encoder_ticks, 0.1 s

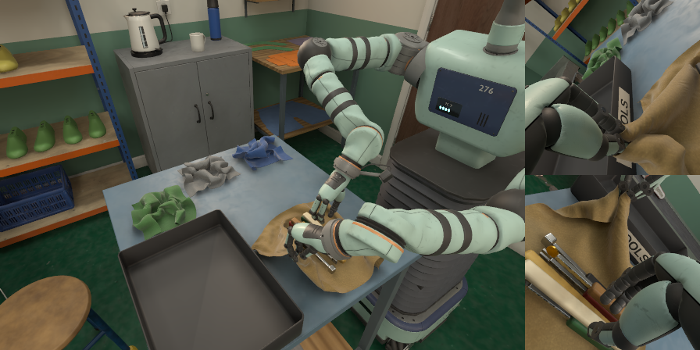R joints 102 38 -99 105 68 -79 124, 539 -21 61, 6 0 -100, 100 6 6, 20, tips 13 23 105, 17 56 105, 3 55 105. L joints 73 19 -16 47 91 -84 -23, 684 57 98, 7 -16 -98, -42 89 -18, 0, tips 10 -35 105, 18 -39 104, 4 -40 106. Torso joints 201. Base. Camera 935 335 576, -41 -68 -60, -85 52 -1
3205,2484,922,3237,2826,1155,3459,20,13,23,105,17,56,105,3,55,105,2879,2262,1864,2585,3084,1097,1781,0,10,-35,105,18,-39,104,4,-40,106,201,0,0,2048

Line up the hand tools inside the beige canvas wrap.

3216,2484,916,3302,2831,1085,3553,20,13,23,105,18,56,105,3,55,105,2879,2262,1864,2585,3083,1097,1781,0,15,-58,95,15,-25,97,4,-32,101,201,0,0,2048
